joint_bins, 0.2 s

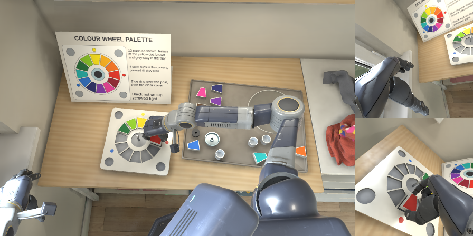R joints 34 73 -102 94 73 -42 -2, 462 -5 807, 0 0 -100, 43 90 0, 25, tips 15 19 124, 15 74 125, 6 45 63, -10 42 56, -22 42 51. L joints -91 -66 145 128 83 -113 20, 316 354 1052, 0 0 -100, -100 0 0, 96, tips 15 12 123, 21 -106 124, 4 -106 125, -13 -107 122, -28 -104 102. Torso joints 527. Base. Camera 70 39 1847, 39 -13 -91, -33 -95 0

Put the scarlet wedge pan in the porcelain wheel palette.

127 126 127 126 128 129 126 26 128 128 128 128 128 128 128 128 128 128 128 128 128 128 128 128 128 128 128 128 128 128 255 128 128 128 128 128 128 128 128 128 128 128 128 128 128 128 128 128 128 128
